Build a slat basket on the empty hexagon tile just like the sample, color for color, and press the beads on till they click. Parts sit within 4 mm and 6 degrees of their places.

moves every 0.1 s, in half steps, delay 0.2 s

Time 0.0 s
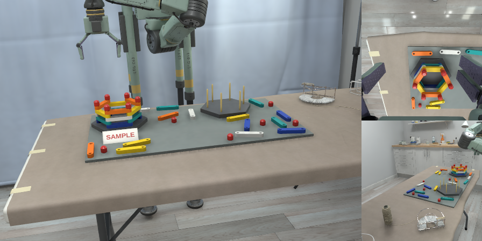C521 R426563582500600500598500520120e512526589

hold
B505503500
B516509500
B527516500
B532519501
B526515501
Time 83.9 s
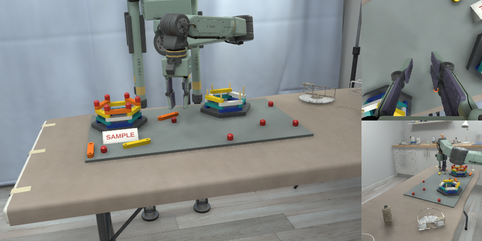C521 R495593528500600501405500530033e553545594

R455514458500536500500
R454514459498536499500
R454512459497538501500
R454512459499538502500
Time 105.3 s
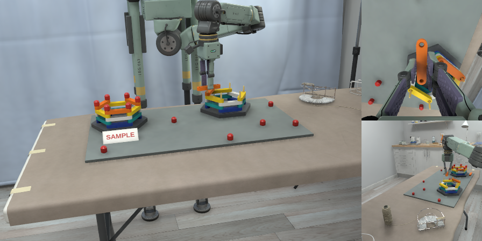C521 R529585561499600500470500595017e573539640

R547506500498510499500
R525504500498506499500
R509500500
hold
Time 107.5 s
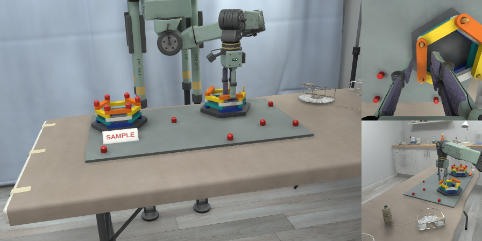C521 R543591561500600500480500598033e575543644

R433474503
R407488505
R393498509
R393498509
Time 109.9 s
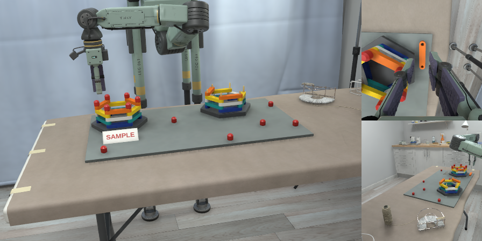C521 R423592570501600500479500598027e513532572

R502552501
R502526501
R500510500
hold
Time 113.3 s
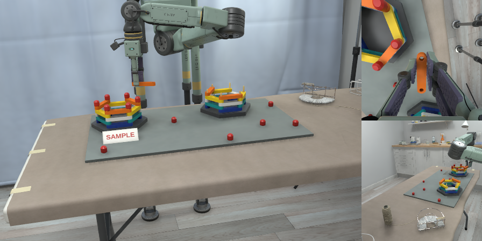C521 R464584576499600500514501599017e552539595

R608502519501526498500e569504614
R610504520501528498500e560506621
R609504517501528498500e548500623
R610502518501526498500e540498630
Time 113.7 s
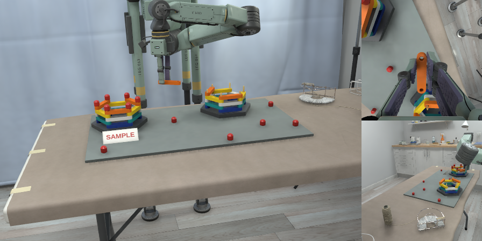C521 R488584580499600500533501594017e568540620

R608502519501526498500e526498625
R610502518501526498500e516494627
R608502519501526498500e506494616
R608502519500528500500e496492609
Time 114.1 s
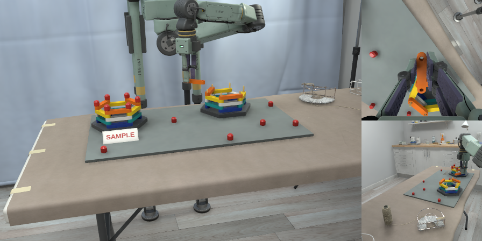C521 R511585584499600500551500586017e574540648

R609504517500528500500e492500596
R607504516499526497500e487494584
R594504514499522497500e489502562
R579504513501520498500e494512540
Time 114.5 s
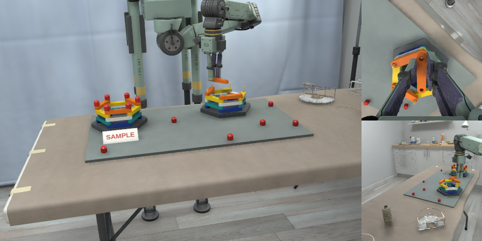C521 R535585588499600500567501574017e573540669

R550506508501514498500e496506525
R525504504e494490515
R511502501499502497500e493480510
Re492480507
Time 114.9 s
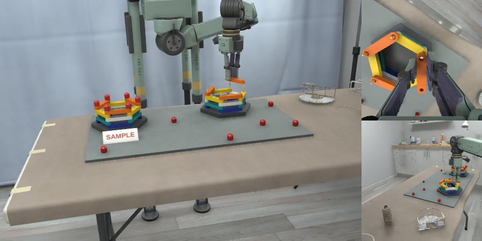C521 R547586590499600500574500567017e572540676

hold
hold
hold
hold
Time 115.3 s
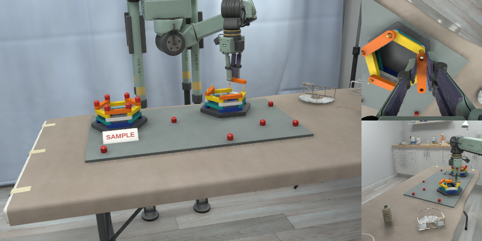C521 R547586590500600500575500566017e571538677

R500510500
R498520499
R499528497
R501532498500502500500
R500528500
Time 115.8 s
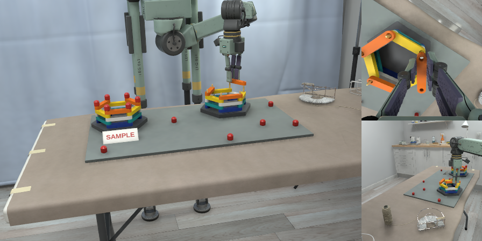C521 R547589590500600500575500566017e571539676

R500518500500500500516
R499508502
R500504500
hold
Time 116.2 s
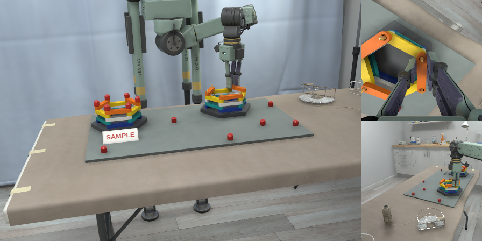C521 R547594590500600500575500566022e572542676

hold
hold
R500482500
R503464499
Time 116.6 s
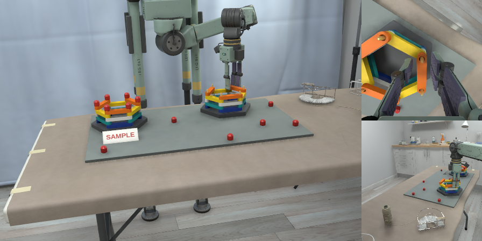C521 R547595590500600500575500566033e572542676

R517456498500498500500
R535462494500496500500
R563476488500494500500e498490499
R585494482500494500500e501498494
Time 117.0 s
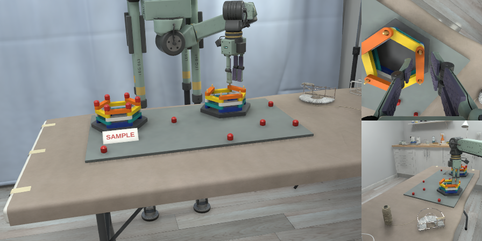C521 R551586589500600500574500567033e571539676

R593510479500492500500
R589524482500492500500
R578548485501490498500
R567570486499490497500
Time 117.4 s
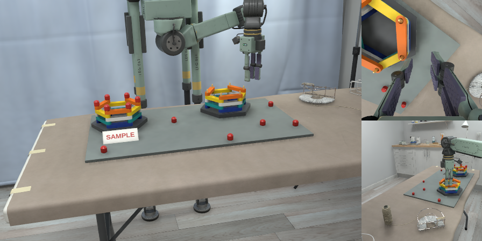C521 R569587585499600500570501571033e572540674

R554574488499492497500
R543564491499494497500
R526540494
R514520496498498499500
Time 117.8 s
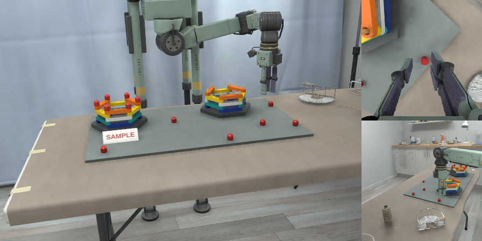C521 R582602583500600500566500575033e574547672

R505508498
R503504499
hold
hold
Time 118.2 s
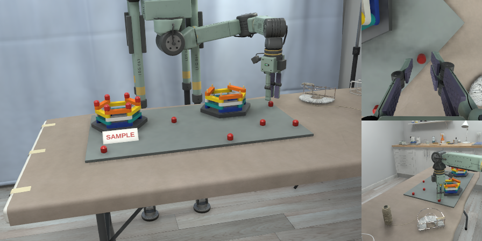C521 R583604582500600500565500576033e574549672

hold
R500510500
R500518500
R500526500
R500528500500500500467
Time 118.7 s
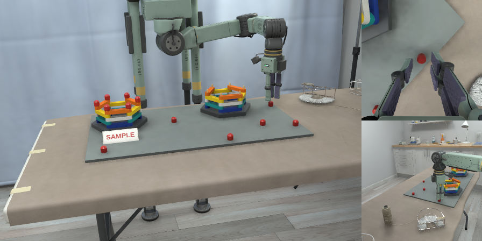C521 R584606582500600500565500576033e574550672

R500520500
R500512500
hold
hold
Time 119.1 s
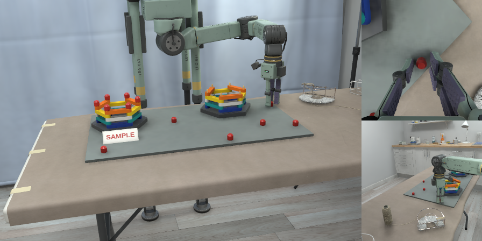C521 R584611582500600500565500576023e575552672

hold
R498484499
R496466500
R483440498
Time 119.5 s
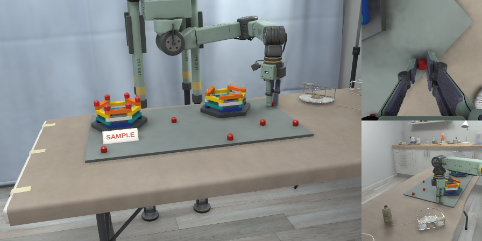C521 R583611582500600500565500576017e575552672

R468424496
R454418493
R446422494
R438438492
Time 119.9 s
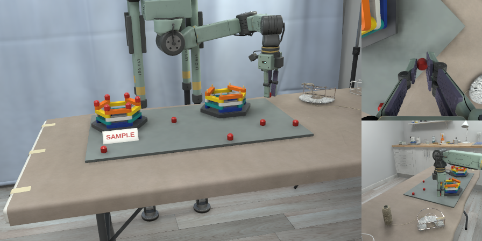C521 R579597581501600499565500576016e573544671

R432462491
R432486491
R438500494
R457504495
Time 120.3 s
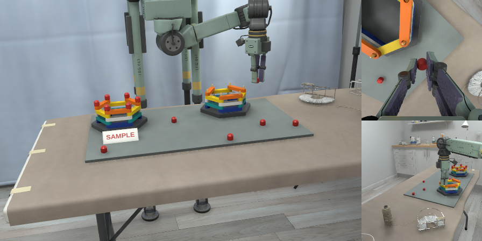C521 R565586580501600499565500576016e572538669

R479502498
R492500498
hold
R498502499
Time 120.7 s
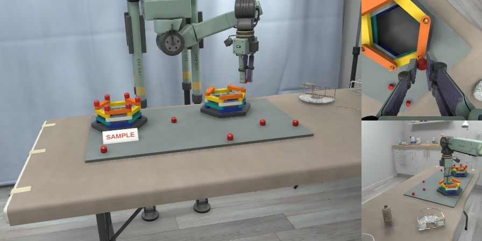C521 R557586579500600500565500576016e573537667

hold
R500500500
hold
R500500500
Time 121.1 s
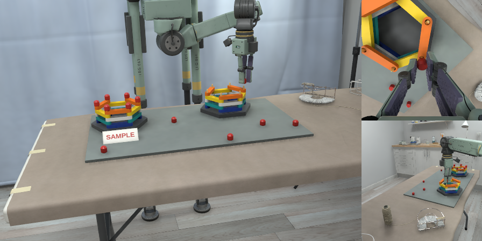C521 R557586579500600500565500576016e573537667

R500508500
R500514500
R500518500
R500518500
R500516500
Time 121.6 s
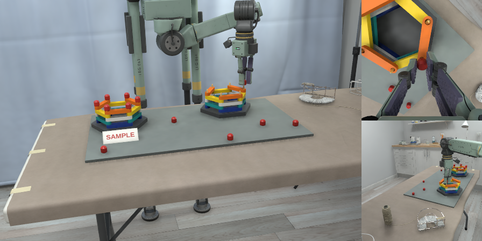C521 R557589579500600500565500576016e573539667

R500510500500500500510
hold
hold
hold
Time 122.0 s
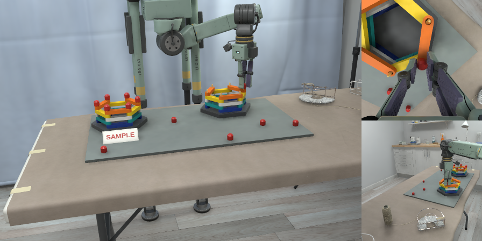C521 R557591579500600500565500576024e573540667

hold
hold
R500484500
R502470501
R506470506
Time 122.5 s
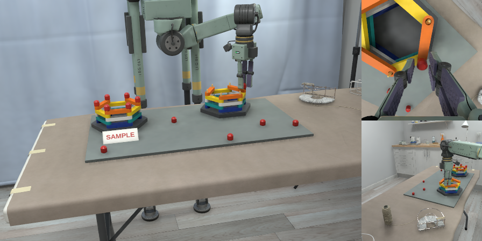C521 R557590579500600500565500576027e573539667

R511484513
R514494516
R514502516
R510512512
